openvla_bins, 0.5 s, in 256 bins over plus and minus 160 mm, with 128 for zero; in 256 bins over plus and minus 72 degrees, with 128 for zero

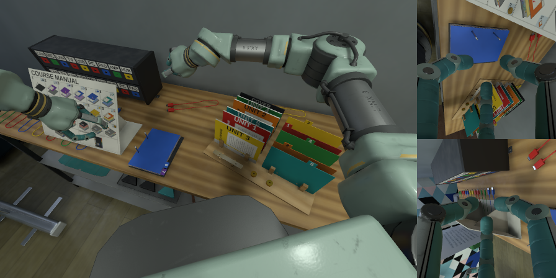R -140 -257 632, -60 -10 80, 13 97 22, 24, tips 0 -20 147, 17 10 146, -17 10 147. L -365 -40 558, 26 25 93, -46 -82 35, 40, tips 0 28 147, 24 -14 146, -24 -14 146. Base. Head -13 52. Camera 652, 0 -61 -79

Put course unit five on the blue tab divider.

155 138 131 146 141 85 44 128 128 128 128 128 128 128 128 128 128 128 128 128 128 128 73 128 128 128 128 128 128 128 128 128 128 128 128 128 128
